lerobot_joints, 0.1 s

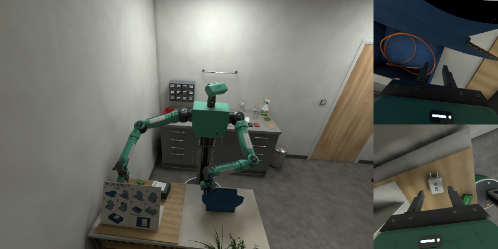R joints 67 68 -99 60 -82 60 -90, 540 -687 948, -1 0 -100, -99 16 1, 62. L joints 58 15 -78 86 49 -88 81, 597 7 988, 17 4 -98, 22 -98 -1, 36. Torso joints 850. Base. Camera 1514 -89 2122, -87 -8 -49, -10 99 2
{"right_j1.pos": 67.1, "right_j2.pos": 68.0, "right_j3.pos": -98.6, "right_j4.pos": 60.1, "right_j5.pos": -82.0, "right_j6.pos": 60.1, "right_j7.pos": -90.0, "right_grip.pos": 57, "left_j1.pos": 57.8, "left_j2.pos": 15.3, "left_j3.pos": -78.5, "left_j4.pos": 86.4, "left_j5.pos": 48.8, "left_j6.pos": -88.5, "left_j7.pos": 80.7, "left_grip.pos": 32, "t1.pos": 850.4, "forward.pos": 0.0, "left.pos": 0.0, "turn_left.pos": 0.0}

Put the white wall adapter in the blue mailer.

{"right_j1.pos": 64.8, "right_j2.pos": 66.0, "right_j3.pos": -99.4, "right_j4.pos": 57.1, "right_j5.pos": -80.3, "right_j6.pos": 57.3, "right_j7.pos": -91.5, "right_grip.pos": 57, "left_j1.pos": 56.8, "left_j2.pos": 15.1, "left_j3.pos": -78.9, "left_j4.pos": 84.6, "left_j5.pos": 47.9, "left_j6.pos": -86.6, "left_j7.pos": 79.9, "left_grip.pos": 32, "t1.pos": 851.1, "forward.pos": 0.0, "left.pos": 0.1, "turn_left.pos": 0.0}
